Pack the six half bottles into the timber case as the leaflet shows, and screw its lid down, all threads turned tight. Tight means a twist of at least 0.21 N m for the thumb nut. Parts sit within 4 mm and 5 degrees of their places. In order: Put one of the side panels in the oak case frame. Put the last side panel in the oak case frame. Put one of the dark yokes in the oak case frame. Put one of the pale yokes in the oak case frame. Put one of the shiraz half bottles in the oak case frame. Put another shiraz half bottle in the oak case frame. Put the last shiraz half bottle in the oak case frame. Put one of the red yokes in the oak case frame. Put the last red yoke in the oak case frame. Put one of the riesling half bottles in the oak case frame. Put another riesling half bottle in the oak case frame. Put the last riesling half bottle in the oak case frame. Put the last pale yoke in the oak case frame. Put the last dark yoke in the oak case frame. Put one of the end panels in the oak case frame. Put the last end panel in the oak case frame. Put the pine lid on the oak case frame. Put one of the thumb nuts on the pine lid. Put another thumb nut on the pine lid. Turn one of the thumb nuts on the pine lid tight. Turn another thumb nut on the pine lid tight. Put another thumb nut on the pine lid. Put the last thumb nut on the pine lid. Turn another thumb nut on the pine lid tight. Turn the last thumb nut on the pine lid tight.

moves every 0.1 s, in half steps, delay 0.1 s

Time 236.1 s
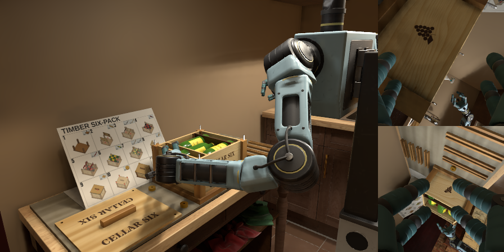C516 R594559587435574483569548445024t519480631i519520631m481520631r481480631e693504558 L486592466508531595463413532100t519558631i519442631m481442631r481558631e550560379

hold
hold
hold
hold
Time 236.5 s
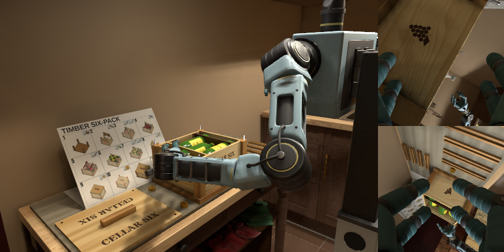C516 R597559588435574485568548444024t519480631i519520631m481520631r481480631e696504555 L486592469510531594464413533100t519558631i519442631m481442631r481558631e547560382

L498500498498500500500t500499500i500501500m500501500r500499500
L484504496488498498500t500489500i500512500m500511500r500489500
L469508493477496494500t500489500
L451514489467494493500t500489500i500512500m500511500r500489500
L438518485459492492500t500489500i500511500m500511500r500489500
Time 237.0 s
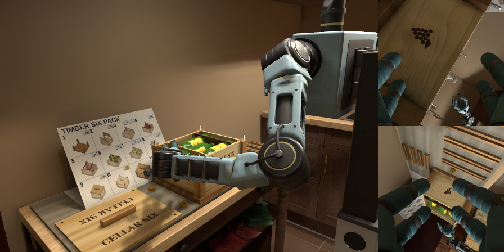C516 R597559588435574485568548444024t519480631i519520631m481520631r481480631e695504555 L484593468509538592462416538080t519548631i519452631m481451631r481549631e543558380

L430522479457492492500t500489500i500512500m500511500r500489500
L429522477455490491500t500489500i500512500m500511500r500489500
L429522475455490493500t500489500i500512500m500511500r500489500
L431522472454488495500t500490500i500511500m500512500r500488500
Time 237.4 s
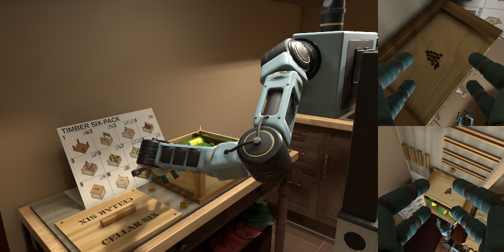C516 R597559588435574485568548444024t519480631i519520631m481520631r481480631e696504555 L475596466509554583457426552057t519536631i519463631m481462632r481538631e534553380

L432520470454488495500t500495500i500505500m500505500r500495500
L436520466454486495500t500496500i500504500m500506500r500494500
L437520462454486497500t500496499i500505499m500505499r500495499
L439518461454486497500t500492498i500512497m500511497r500489497
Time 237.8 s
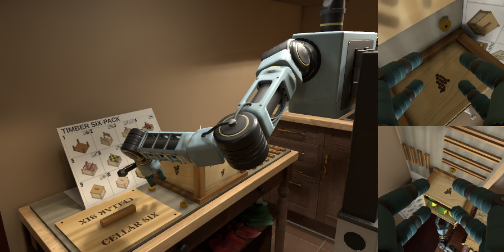C516 R597559588435574485568548444024t519480631i519520631m481520631r481480631e696504555 L464600461506573569451442566039t519528632i519472631m481471632r481529632e522545381

L441518459454484497500t500500499i500501500m500501500r500499500
L444514457454484499500t500502500
L448514456454482499500i500495501
L450512454456482499500m500498500
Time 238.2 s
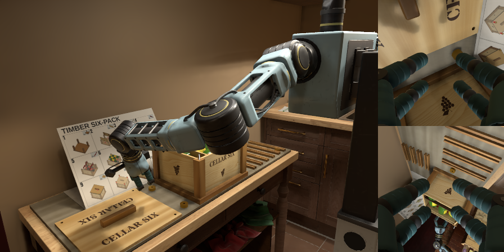C516 R597559588435574485568548444024t519480631i519520631m481520631r481480631e696504555 L455604455504587549445461573032t519524630i519477631m481476631r481524631e513538384

L452510452456482499500
L452508452456482499500
L454506453456480499500
L458506455456480499500
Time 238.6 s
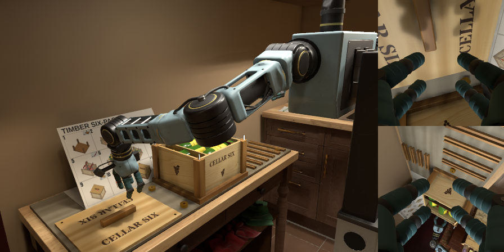C516 R597559588435574485568548444024t519480631i519520631m481520631r481480631e696504555 L447606447501596528437479575035t519525631i519474631m481474631r481526631e508537390

L465512462460482500500
L472520470464486501500
L483532481474490500500
L493540491
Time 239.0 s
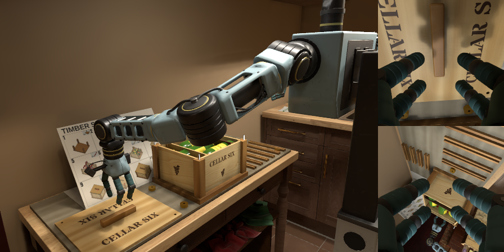C516 R597559588435574485568548444024t519480631i519520631m481520631r481480631e696504555 L440608440500600506430495571035t519525631i519474631m481474631r481526631e504539397

L498534498
L502522498
hold
hold
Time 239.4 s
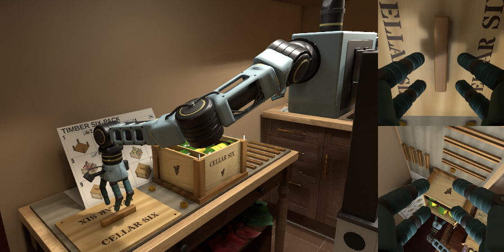C516 R597559588435574485568548444024t519480631i519520631m481520631r481480631e696504555 L439613439500600500428500570035t519525631i519474631m481474631r481526631e504542401

hold
hold
Rt500498501i500502501m500503501r500498501
Rt500487504i500513504m500514504r500487504
Rt500472504i500529504m500530504r500470504
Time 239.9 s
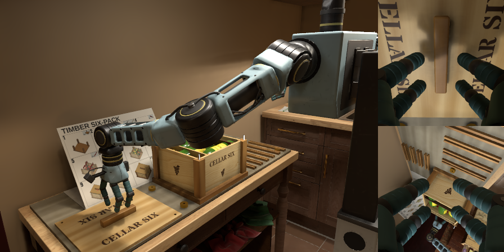C516 R597559588435574485568548444027t519479631i519522631m481521631r481479631e696504555 L439614439500600500428500570035t519525631i519474631m481474631r481526631e504542401

Rt500463500i500538500m500539500r500462500
Rt500468497i500534497m500534497r500466497
Rt500481496i500521496m500521496r500479496
hold
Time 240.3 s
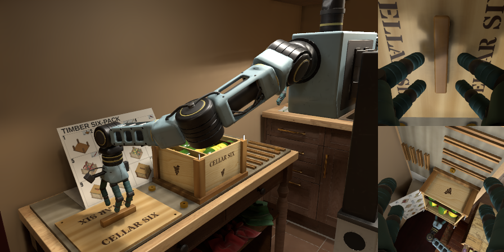C516 R597559588435574485568548444105t519439633i519560633m481560633r481440633e696504555 L439614439500600500428500570035t519525631i519474631m481474631r481526631e504542401

hold
hold
L502520500
L504542501
L504558501
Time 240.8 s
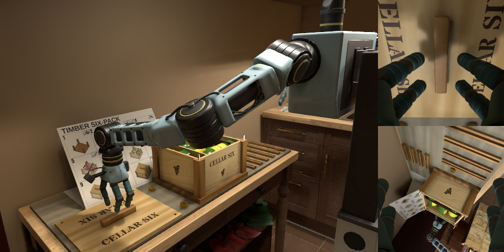C516 R597559588435574485568548444112t519434631i519565631m481566631r481434631e696504555 L439614439500600500428500570035t519525631i519474631m481474631r481526631e504542401

L502558500
L502542498
hold
L502508498
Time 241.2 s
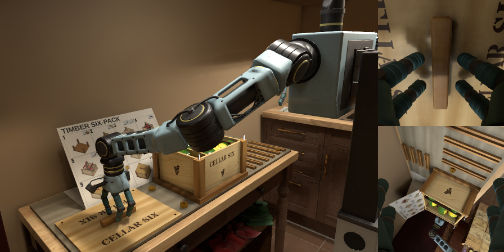C516 R597559588435574485568548444112t519434631i519565631m481566631r481434631e696504555 L439623439500600500428500570035t519525631i519474631m481474631r481526631e504546405

hold
hold
hold
Lt500496501i500505500m500505500r500494500
hold
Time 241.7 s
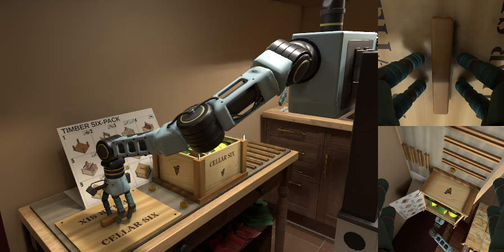C516 R597559588435574485568548444112t519434631i519565631m481566631r481434631e696504555 L439624439500600500428500570035t519525631i519474631m481474631r481526631e504546406

Lt500496500i500505500r500494500
Lt500494500i500505500m500505500r500494500
Lt500494500i500505500m500505500r500494500
Lt500495500i500505500r500494500
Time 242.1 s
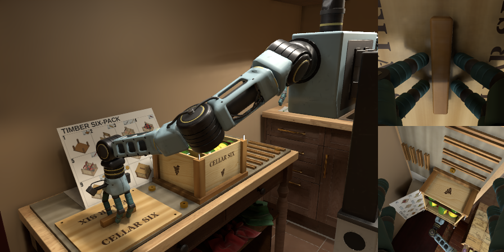C516 R597559588435574485568548444112t519434631i519565631m481566631r481434631e696504555 L439624439500600500428500570022t519519631i519480631m481480631r481518631e504546406

Lt500494500i500505500m500505500r500494500
Lt500499500i500499500m500505500r500500499
Lt500490496i500515494m500514494r500485493
Lt500481490i500530485m500528485r500470484
L502494498t500474484i500539475m500538475r500461474
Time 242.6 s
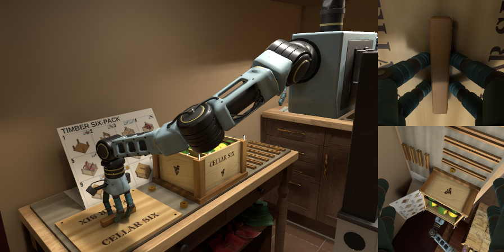C516 R597559588435574485568548444112t519434631i519565631m481566631r481434631e696504555 L439624439500600500428500570016t519515631i519483631m481483631r481515631e504546406

L502472498t500475486m500537476r500462475
L502444498502500500500
L502406498
L504374501
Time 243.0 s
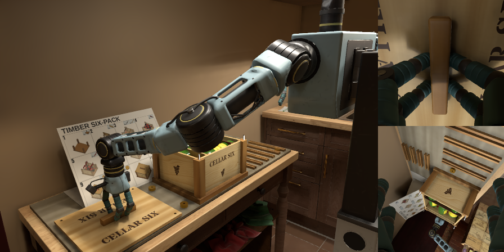C516 R596559588435574485568548444112t519434631i519565631m481566631r481434631e696504555 L439621439500600500428500570013t519513630i519484631m481484631r481514631e504545404

L506356511501498496500e492454471
L515348524501496492500
L531350551500492486500
L545352576497488479500
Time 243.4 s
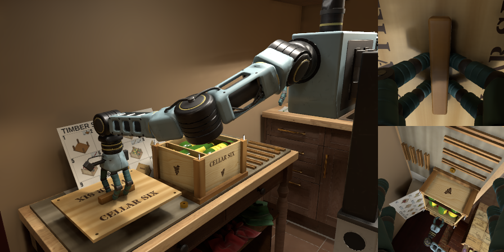C516 R597559587435574485568548444112t519434631i519565631m481566631r481434631e696504555 L440599441502600501427501569013t519513630i519484631m481484631r481514631e502536398

L561360594490488474500
L571368606484492473500e462480581
L577382605480496475500e461470585
L580398603477498476500e462448581
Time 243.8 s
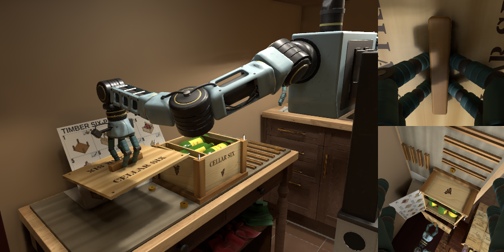C516 R596559588435574485568548444112t519434631i519565631m481566631r481434631e696504555 L448581453512599497425511565013t519513630i519484631m481484631r481514631e499535405

L586414600475500480500e462430579
L592426601474502482500e469418574
L604440604476506486500e474422579
L617452610477508491500e484432582
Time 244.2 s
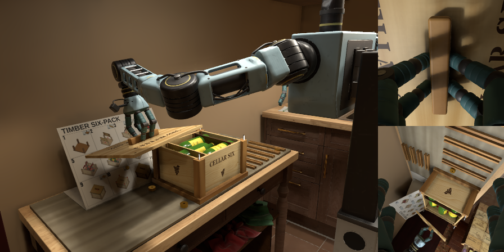C516 R597559588435574485568548444112t519434631i519565631m481566631r481434631e696503555 L462566471524596484427529562013t519513630i519484631m481484631r481514631e492523419

L631470615484510498500e490442579
L638486616493510505500e495444572
L643508610506510515500e497446558
L641524602517508523500e501464549
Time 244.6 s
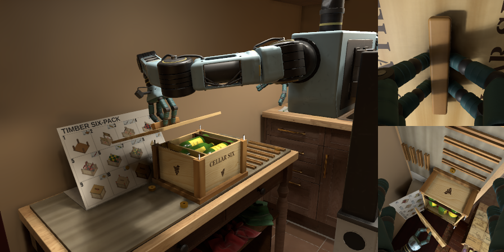C516 R597559588435574485568548444112t519434631i519565631m481566631r481434631e696503555 L479562487525594475430535563013t519513630i519484631m481484631r481514631e491517428

L628536588528506528500e502482531
L614540574536504530500t500477488r500464476
L590540558539502526500
L568542543535500521500
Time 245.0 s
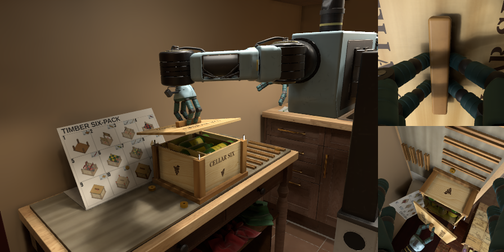C516 R597559588435574485568548444112t519434631i519565631m481566631r481434631e696503555 L498567502510598484429518568013t519513630i519484631m481484631r481514631e491512434

L543544525526500514500e501528494
L523544511
L510532503
L504518501
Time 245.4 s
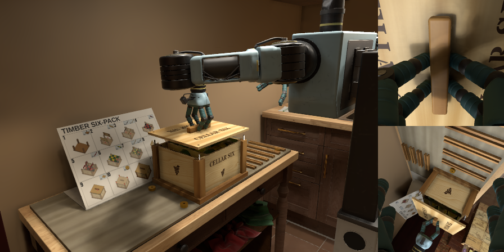C516 R597559588435574485568548444112t519434631i519565631m481566631r481434631e696504555 L506574508500600499428501570013t519513630i519484631m481484631r481514631e491516433

hold
hold
hold
hold
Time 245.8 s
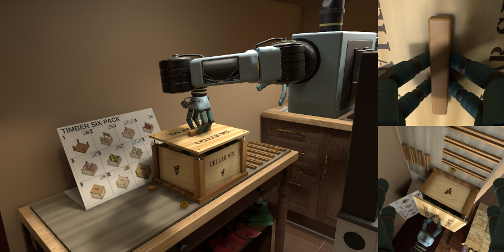C516 R597559588435574485568548444112t519434631i519565631m481566631r481434631e696504555 L507577509500600500428500570013t519513630i519484631m481484631r481514631e491517433

hold
hold
L499496496
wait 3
L501498496
L501502496498500498500i500538474m500537475
L499506496
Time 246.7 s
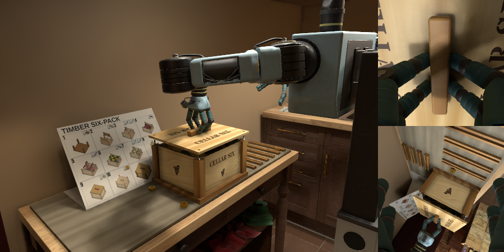C516 R597559588435574485568548444112t519434631i519565631m481566631r481434631e696504555 L506577508500600500428500570013t519513630i519484631m481484631r481514631e491517433

L498510498496500497500
L500510498498500498500
L500510498
L501510496
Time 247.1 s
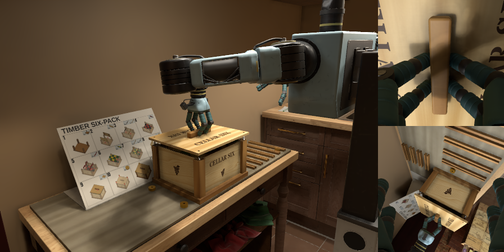C516 R597559588435574485568548444112t519434631i519565631m481566631r481434631e696504555 L506579508502600499429502570013t519514630i519484631m481484631r481514631e491518434

L501510496
L501510496
L501510496
L500510498
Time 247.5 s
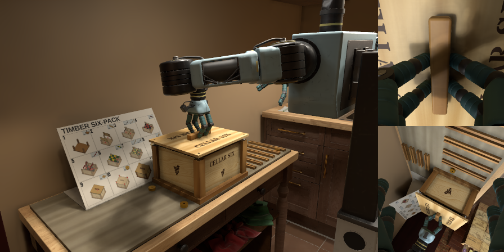C516 R597559588435574485568548444112t519434631i519565631m481566631r481434631e696504555 L506581508502600499428502570013t519514630i519484631m481484631r481514631e491519434

L500510498
L500510498
L501510496
L503508496
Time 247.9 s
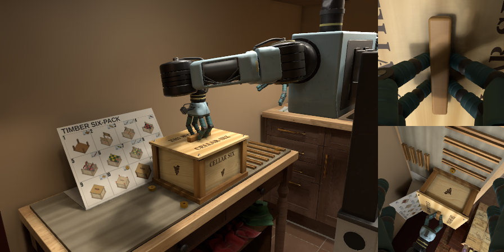C516 R597559588435574485568548444112t519434631i519565631m481566631r481434631e696504555 L506583508502600499428502570013t519514630i519484631m481484631r481514631e491519434

L501506496
hold
hold
hold
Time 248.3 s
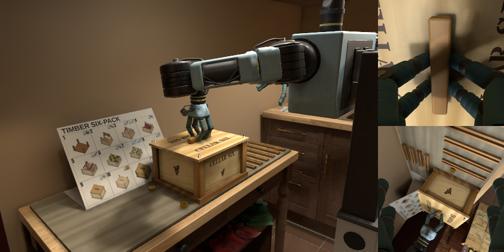C516 R597559588435574485568548444112t519434631i519565631m481566631r481434631e696504555 L506584508502600499429502570013t519514630i519484631m481484631r481514631e491520434

R503518492497500493500t500504500i500496500m500496500r500504500 L500496498t500482491i500532481m500532481r500470482
R506538487494502487500t500512500i500489500m500488500r500512500 Lt500493497i500513495m500513495r500487495
R507556481492502483500t500512500i500489500 Lt500501500i500499500m500499500r500501500
R509566477491502480500t500511499i500490499m500490499r500510499 Lt500503500i500497500m500497500r500503500
R510570475491502478500t500511499i500490499m500490499r500510499 Lt500504500i500496500m500496500r500504500
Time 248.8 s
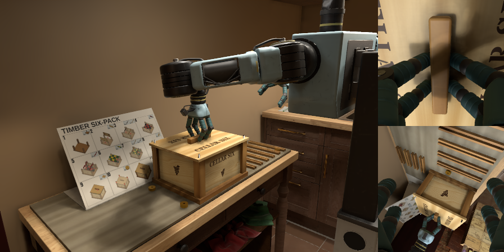C516 R597564587438577483570543442096t519445631i519557632m481556632r481444632e695504556 L506584508502600499428502570016t519515630i519483631m481483631r481515631e491520434

R512572475491502478500t500512500i500489500m500489500r500511500 L501494496t500510501i500491500m500491500r500511500
R512574475491502476500t500513500i500488500m500488500r500512500 L501476496m500492500r500509500
R512574475491502476500t500513500i500488500m500488500r500512500 L499452492i500495500m500495500
R512574473491502476500t500512500i500488500m500488500r500511500 L487430466500502500500
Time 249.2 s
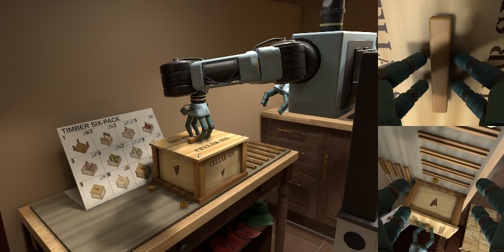C516 R599577583448583479574530440065t519461631i519543631m481543631r481457631e692508560 L506582508502600499428502570034t519525631i519474631m481474631r481524631e491519434

R512572472489502476500t500505500i500488500m500488500r500512500 L474424431500504500500
R513572470489502476500t500505500i500490500m500490500r500510500 L453444392500506500500
R511570469489502476500t500504500i500495500m500495500r500505500 L442474360500506500500
R510572471491502476500t500501500 L433498340500506500500
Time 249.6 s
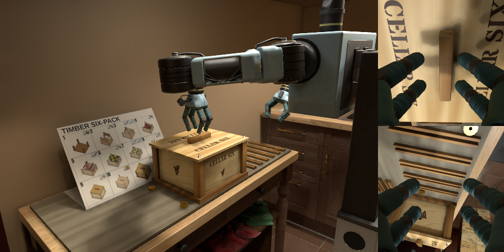C516 R601587580458587475576519438045t519469631i519531631m481531631r481469631e689511562 L503573501501600499430501571036t519526631i519474631m481474631r481526631e491516425

R510574473491502476500t500506499i500490498m500490498r500510498 L430510332500506502500
R509576477491502478500t500501500i500499500m500499500r500501500 L428514330500506502500
R509576483492500483500t500506499i500491498m500491498r500509498 L430512332500508502500
R506576489496500487500t500498501i500502501m500502501r500498501 L433506338
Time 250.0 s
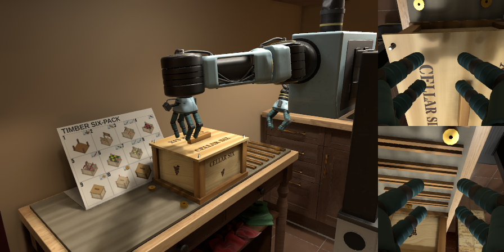C516 R603598576468590471577506436034t519474631i519525631m481525631r481475631e685518565 L492573477501600500432500573036t519526631i519474631m481474631r481526631e496514400

R503576492497500491500 L438502349498506502500
R503570496i500504501m500504501r500496501 L450498375498506502500
R502560498 L462496403
R502540500 L477496440
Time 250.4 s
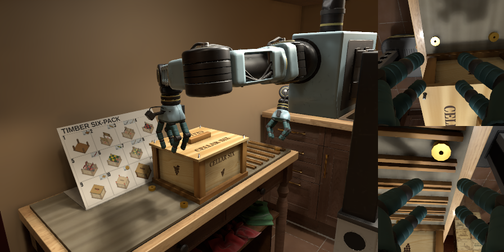C516 R604610574473591468577500436037t519473631i519526631m481526631r481474631e681524567 L483574454500600501435500576036t519526631i519474631m481474631r481526631e508511382

hold
hold
L501500496500500500500
hold
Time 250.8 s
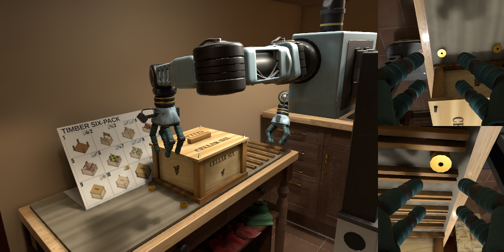C516 R604615574474591468577500436038t519473631i519527631m481527631r481473631e680527567 L479573446500600500435500576036t519526631i519474631m481474631r481526631e512510378

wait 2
Lt500506502i500494502m500494502r500506502
Lt500519503i500481503m500481503r500519503
Lt500531502i500469502m500469502r500532502
Lt500531498i500467498m500467498r500533498
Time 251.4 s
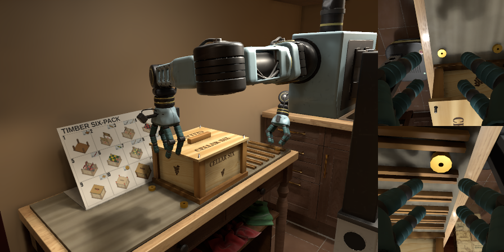C516 R604615574474591469577500436038t519473631i519527631m481527631r481473631e680527567 L479574446500600500435500576059t519538634i519463634m481463634r481537634e513510378

Lt500522497i500476497m500476497r500524497
Lt500511497
hold
hold
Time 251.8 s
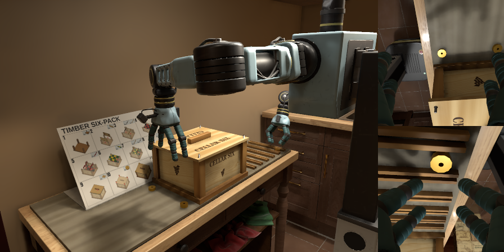C516 R604615574474591469577500436038t519473631i519527631m481527631r481473631e680527567 L479574446500600500435500576112t519566632i519435632m481435632r481565632e513510378

R502520498 Lt500494500i500505500m500505500r500495500
R502540498 Lt500488500i500512500m500512500r500488500
R502552498 Lt500489500
R502550498 Lt500489499i500510499m500510499r500490499
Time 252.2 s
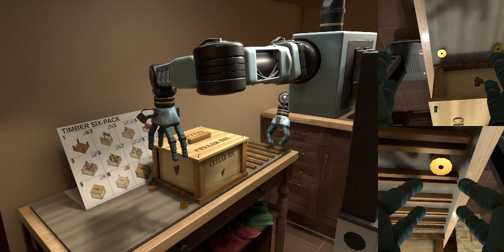C516 R604619574474591468577500436038t519473631i519527631m481527631r481473631e678529567 L479574446500600500435500576099t519557632i519442632m481442632r481558632e513510378

R502536498502500498500 Lt500489499i500510499m500510499r500490499
Lt500489500i500511500m500510500r500490500
R502508498 Lt500487500i500511500m500511500r500489500
Lt500487500i500512500m500512500r500488500
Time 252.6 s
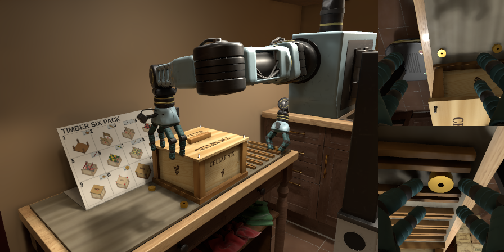C516 R604624574474591469577500436038t519473631i519527631m481527631r481473631e677531567 L479574446500600500435500576074t519544631i519454631m481453631r481547631e513510378

Lt500488500i500511500m500511500r500489500
Lt500493500i500512500m500511500r500488500
Lt500495500i500511500m500511500r500489500
Lt500496500i500505500m500505500r500495500
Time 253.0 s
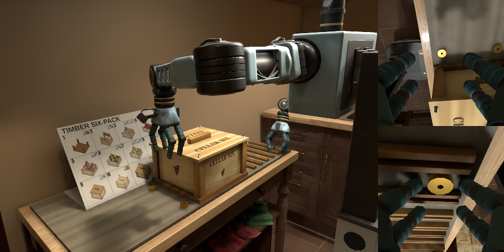C516 R604625574475592469577500436038t519473631i519527631m481527631r481473631e677531567 L479574446500600500435500576049t519531631i519465631m481465631r481535631e513510378

Li500504500m500505500r500496500
R500500500t499501499 L504498501t500494499i500508498m500508498r500492498
Lt500499500i500501500m500502500r500498500
Li500500499
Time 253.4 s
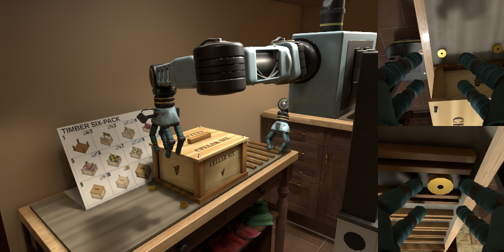C516 R604625574475592469577500436038t519473631i519527631m481527631r481473631e677531567 L479574446500600500435500576037t519526631i519473631m481473631r481527631e512510378

Rt500499500 Li500498500
Li500499500m500499500r500501500
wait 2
Rt500512501i500497500
Ri500491501
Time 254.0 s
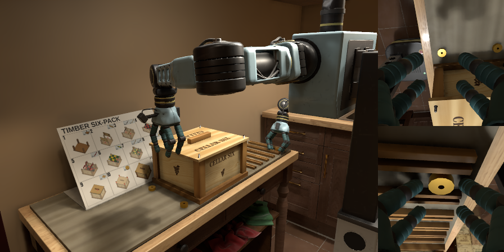C516 R604625574475592469577500436038t518473631i519527631m481527631r481473631e677532567 L480574446500600500435500576037t519527631i519473631m481473631r481527631e512510378

Ri500491500
Rt501508499
Rt501508498
Rt501508497
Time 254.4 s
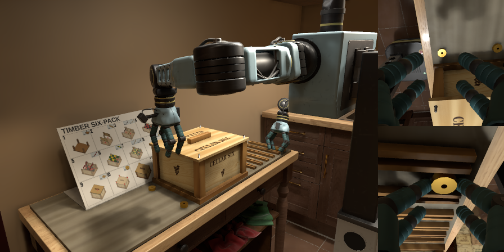C516 R604624574475592469577500436023t519484632i519523632m481527631r481473631e677531567 L480574446500600500435500576037t519527631i519473631m481473631r481527631e512510378

Rt501507496
hold
Rt500504497
Rt499502498
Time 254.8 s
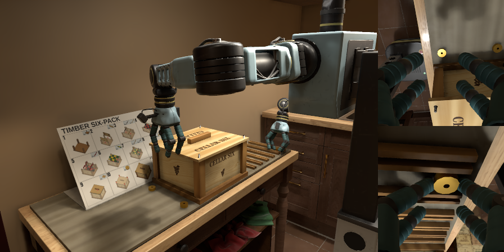C516 R604624574475592469577500436022t520487630i519524632m481527631r481473631e677531567 L480574446500600500435500576037t519527631i519473631m481473631r481527631e512510378

Rt498501499
Rt497500501
Rt497500502
Rt499500503
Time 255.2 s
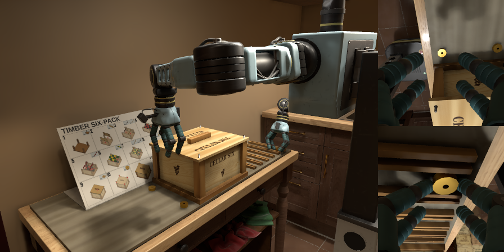C516 R604624574475592469577500436023t518485630i519524632m481527631r481473631e677531567 L480574446500600500435500576037t519527631i519473631m481473631r481527631e512510378

Rt501502503
Rt504503501
R502496500t505504498
R504476501t505504495
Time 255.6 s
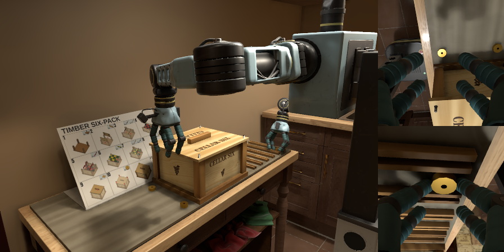C516 R604624574474592469577500436022t518484634i519523632m481527631r481473631e677531567 L480574446500600500435500576037t519527631i519473631m481473631r481527631e512510378

R502450498t504501495
R494422487500494502500t501500495
R480408469500486500500t497502496
R455406435498474500500t494503498
